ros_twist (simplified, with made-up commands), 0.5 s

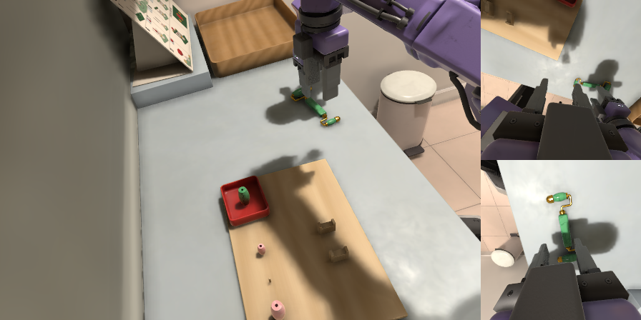R 486 -143 62, -2 -3 -100, 85 53 -3, 52. L 475 50 202, 0 -1 -100, 54 -84 1, 50. Base. Camera 476 623 604, 23 -67 -71, -97 -14 -18

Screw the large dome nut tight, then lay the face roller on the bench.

right_twist: {linear: {x: -0.081, y: -0.033, z: 0.067}, angular: {x: 0.01, y: 0.00, z: 0.00}}
right_gripper: {position: 0.052}
left_twist: {linear: {x: 0.000, y: 0.000, z: 0.000}, angular: {x: 0.00, y: 0.00, z: 0.00}}
left_gripper: {position: 0.050}
cmd_vel: {linear: {x: 0.000, y: 0.000}, angular: {z: 0.000}}
